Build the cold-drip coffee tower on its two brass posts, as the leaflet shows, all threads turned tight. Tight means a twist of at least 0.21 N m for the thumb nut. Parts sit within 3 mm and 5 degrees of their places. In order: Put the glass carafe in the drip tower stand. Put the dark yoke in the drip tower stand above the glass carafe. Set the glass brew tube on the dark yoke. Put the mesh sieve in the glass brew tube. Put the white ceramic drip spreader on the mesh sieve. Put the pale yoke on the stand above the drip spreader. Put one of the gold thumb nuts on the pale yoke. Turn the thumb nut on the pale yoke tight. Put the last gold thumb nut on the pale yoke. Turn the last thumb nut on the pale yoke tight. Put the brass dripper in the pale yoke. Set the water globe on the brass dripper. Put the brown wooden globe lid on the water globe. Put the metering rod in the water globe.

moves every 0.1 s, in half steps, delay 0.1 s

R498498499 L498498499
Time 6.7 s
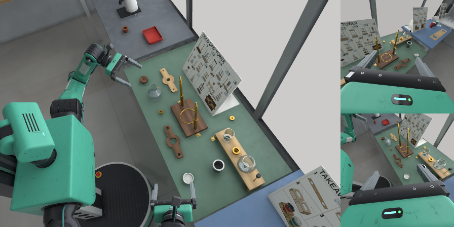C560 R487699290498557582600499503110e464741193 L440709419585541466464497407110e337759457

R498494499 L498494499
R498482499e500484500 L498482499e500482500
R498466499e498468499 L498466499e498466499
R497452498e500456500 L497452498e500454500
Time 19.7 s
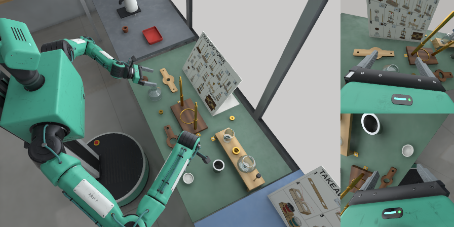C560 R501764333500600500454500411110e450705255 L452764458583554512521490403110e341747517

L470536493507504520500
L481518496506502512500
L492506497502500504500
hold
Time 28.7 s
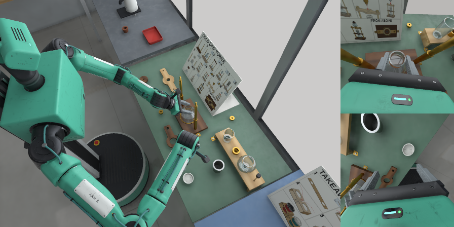C560 R499766335500600500454500411104e451705256 L504779414574566511515500401057e398767469

R460546575 L451482496
R453552584e527532555 L426478495500502500500e464514511
R454554586 L412480497
R455554584 L402492507500506500500
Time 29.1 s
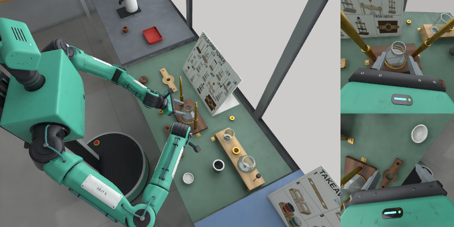C560 R491776351500600500454500411104e455712265 L492776412574566511514500401062e394769471

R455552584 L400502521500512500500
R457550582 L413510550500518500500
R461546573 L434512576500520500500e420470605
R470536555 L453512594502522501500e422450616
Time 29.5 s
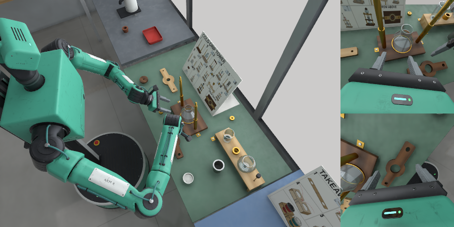C560 R482788368500600500453500411104e459720279 L474777419575566504505500400062e379769483

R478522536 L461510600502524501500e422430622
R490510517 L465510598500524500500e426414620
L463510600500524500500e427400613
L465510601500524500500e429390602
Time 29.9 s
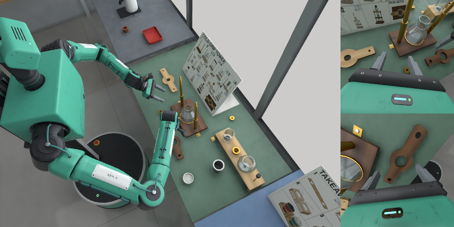C560 R479793375500600499453500411104e460725286 L465779440574567491488500401062e362756508

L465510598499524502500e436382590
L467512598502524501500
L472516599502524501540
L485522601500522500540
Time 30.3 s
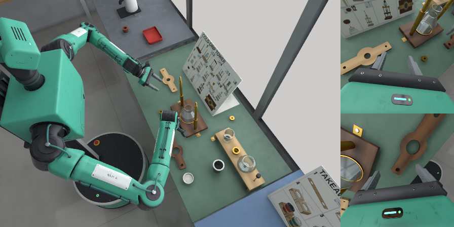C560 R479793375500600500454500411104e460725286 L458782462571567479470501404064e348731527

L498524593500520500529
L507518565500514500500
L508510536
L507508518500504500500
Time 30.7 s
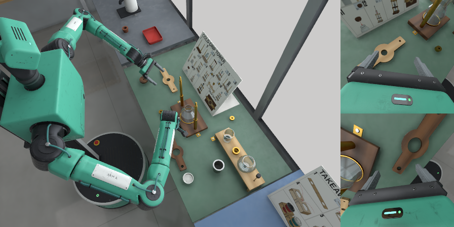C560 R479793375500600500454500411104e460725286 L458786479568567470459500409103e345713535

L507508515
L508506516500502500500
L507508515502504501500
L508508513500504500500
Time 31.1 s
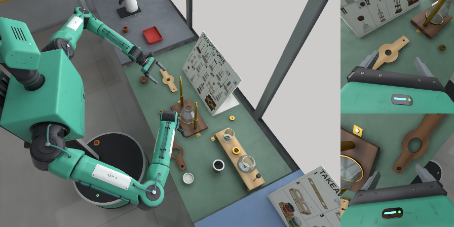C560 R479793375500600500454500411104e460725286 L460788483567567469458500409103e347711535

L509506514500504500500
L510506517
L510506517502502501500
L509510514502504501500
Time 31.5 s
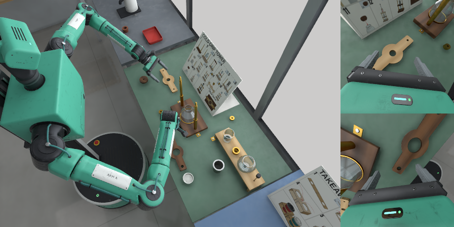C560 R479793375500600500454500411104e460725286 L462790487566567467456500410103e352706537

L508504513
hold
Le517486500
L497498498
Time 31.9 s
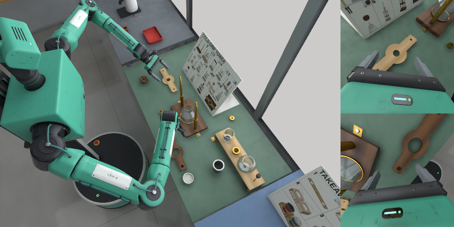C560 R479793375500600500454500411104e460725286 L463791489566567467455500411103e359699537

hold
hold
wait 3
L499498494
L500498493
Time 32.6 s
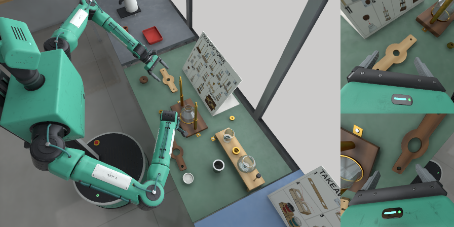C560 R479793375500600500454500411104e460725286 L463791489566567467455500411103e360697538

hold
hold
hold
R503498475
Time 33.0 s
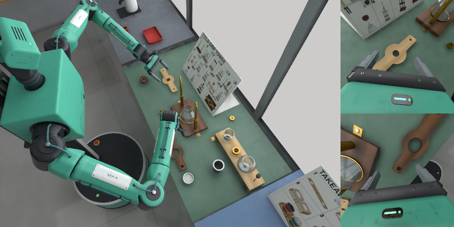C560 R479793375500600500454500411104e460725286 L464791489566567467455500411103e361698537

R508498449500502500500
R513498425
R516498417502502501500
R514498431
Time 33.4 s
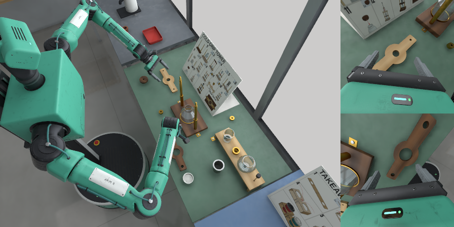C560 R481792364500600500453500412104e458723278 L464791489566567467455500411103e361698537

R510498453500502500500
R504498478
hold
R500500497
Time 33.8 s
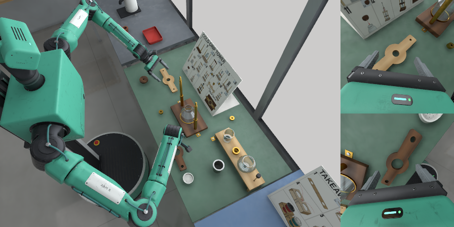C560 R483792356500600500452500412104e454721270 L464791489566567467455500411103e361698537

hold
hold
R498498499
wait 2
R498516499
R500534497
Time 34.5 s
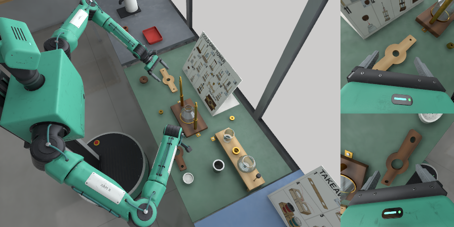C560 R483793356500600500452500412104e454721270 L464791489566567467455500411103e361698537

R500544497
R498542499501500498500e498512509
R498534499
R498524499
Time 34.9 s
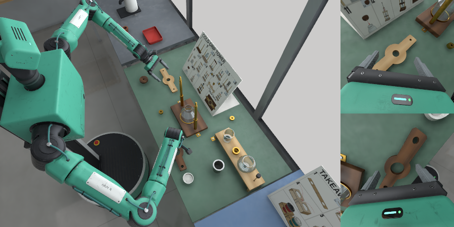C560 R483801355500600500452500413104e453724271 L464791489566568467455500411103e361698537

R497514498
hold
hold
R498498499500500500466
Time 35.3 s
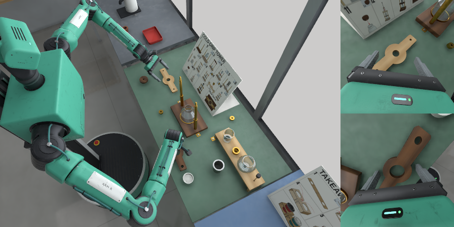C560 R483804355500600500452500413104e453725271 L464791489566567467455500411103e361698537

hold
hold
hold
R498496499
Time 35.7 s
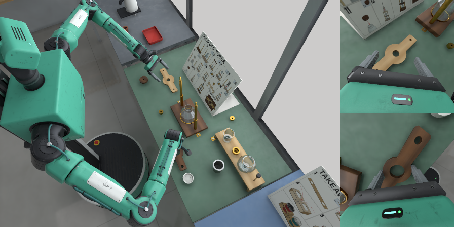C560 R483804355500600500452500413078e453725271 L464791489566567467455500411103e361698537

R498486499
R498474499500500500490
R500464497
R500458497
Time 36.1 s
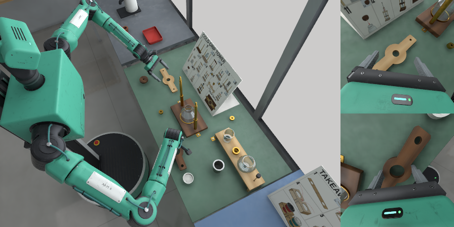C560 R483801355500600500452500412078e453724271 L464791489566567467455500411103e361698537

R498460499
R498466499
R498478499
hold
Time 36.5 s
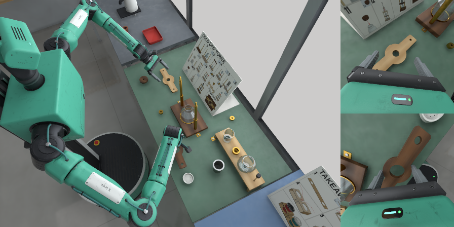C560 R483794356500600500452500412078e454721270 L464791489566567467455500411103e361698537

hold
hold
hold
R501480506
R505458514
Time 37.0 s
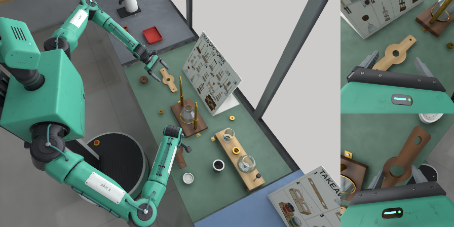C560 R483793355500600500452500413078e454721270 L464791489566567467455500411103e361698537

R509432524
R510418530500498500500
R514404535
R515400536500498500500
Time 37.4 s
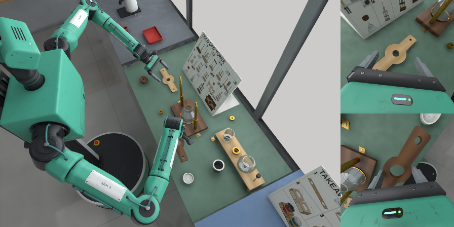C560 R486778361500600500452500412078e458717273 L464791489566567467455500411103e361698537

R515398536500498500500e531454535
R514398538501496498500
R515398541
R516400542500498500500
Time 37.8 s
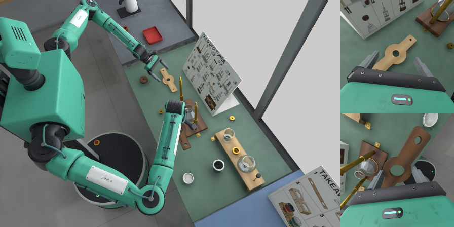C560 R489757370501600501454501411078e464707279 L464791489566567467455500411103e361698537

R518400546500498500500
R519404549500496500500
R519406549
R520410547501498498500e518450556
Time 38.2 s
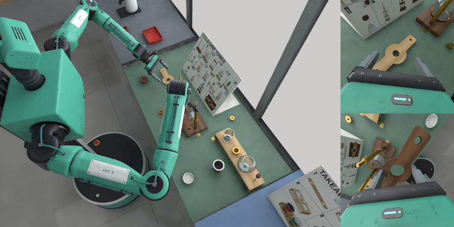C560 R493736380500600500456501410078e469698290 L464791489566567467455500411103e361698537

R516422542501498498500e515444551
R512438534501498498500e511434536
R509470522e505458524
R506496512
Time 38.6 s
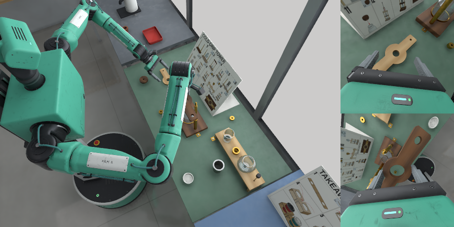C560 R497721389501600501457501410078e472686300 L464791489566567467455500411103e360698537

R503514502 L498498496
R498514499
R497510498
hold
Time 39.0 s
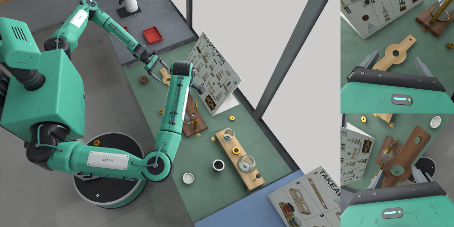C560 R498724390501600501457502410078e473685302 L464791489566568467455500411103e360698537

R497498498500498500500
hold
hold
R500498497
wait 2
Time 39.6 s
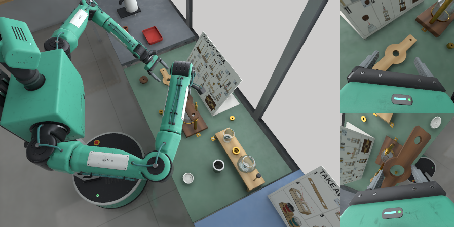C560 R498724390501600501458502409078e473685302 L464791489566567467455500411103e360698537

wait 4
R493498517
R490498537
R486498556
R484498563
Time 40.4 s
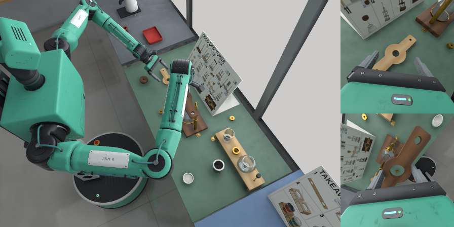C560 R497724394501600501458501409078e473686306 L464791489566567467455500411103e360698537

R484498558
R488498546
R491498533
R492498521
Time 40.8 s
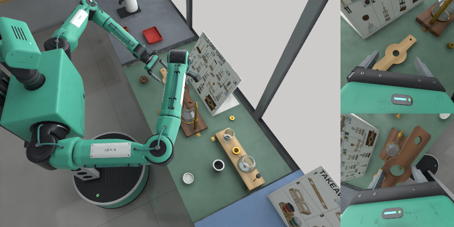C560 R494724407501600501458501409078e474685317 L464791489566567467455500411103e360698537

hold
R497498500
Re500494503
hold
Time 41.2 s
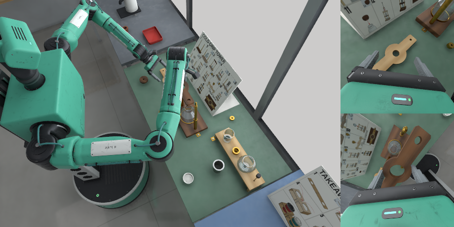C560 R493724410501600501458501409078e474685320 L464791489566567467455500411103e360698537

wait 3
R498498496
hold
R498498496
hold
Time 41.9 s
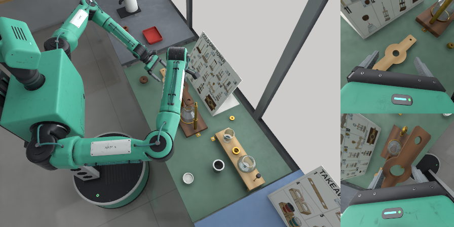C560 R493724409501600501458502409078e474684320 L464791489566567467455500411103e360698537

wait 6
R519502501500502500500
R539508504
R539510504
R529510504500500500500
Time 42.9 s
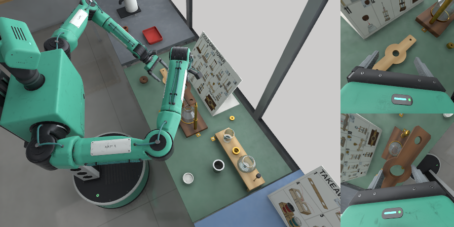C560 R498725410501600501457501410078e473685321 L463791489566567467455500411103e360698537

R516514502
R506522499
R500528497
R498528496
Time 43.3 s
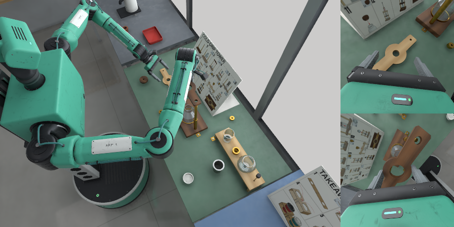C560 R502729411500600501457501410078e473687323 L464791489566567467455500411103e360698537

R498522496
R500518497
R498518499
R497520498
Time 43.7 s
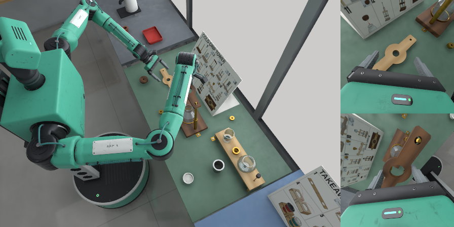C560 R502735411501600501457501410078e473690323 L464791489566567467455500411103e360698537

R497530498
R500542497e499516504
R500550497
R498550499
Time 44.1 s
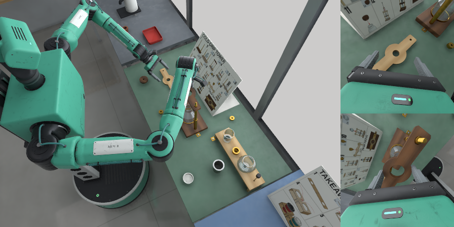C560 R502742411501600501457501410078e473693323 L464791489566567467455500411103e360698537

R497552498
R498550499
R498552499
R500552497
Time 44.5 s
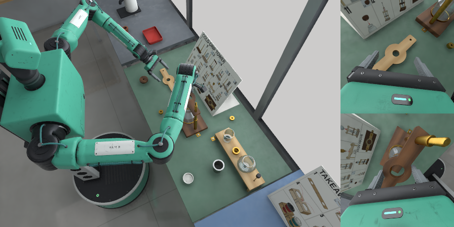C560 R502753411500600501457501410078e472699323 L464791489566567467455500411103e360698538

R498554499
R498552499
R498542499
R498534499
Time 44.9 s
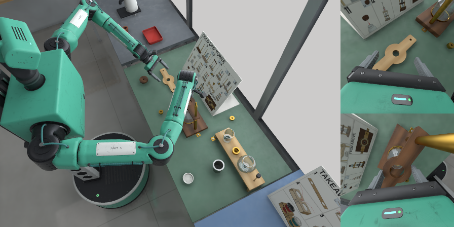C560 R502765411501600500458501409077e471705323 L464791489566567467455500411103e360698537

R498526499500504500500
R498518499
R498508499
hold
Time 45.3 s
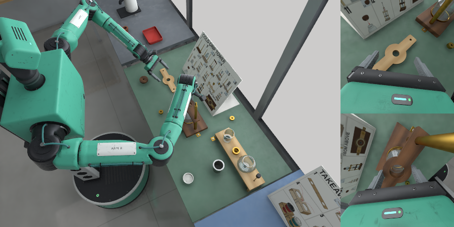C560 R502771411501600500458501409077e471708324 L464791489566567467455500411103e360698537

hold
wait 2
R498500499502502501521
hold
hold
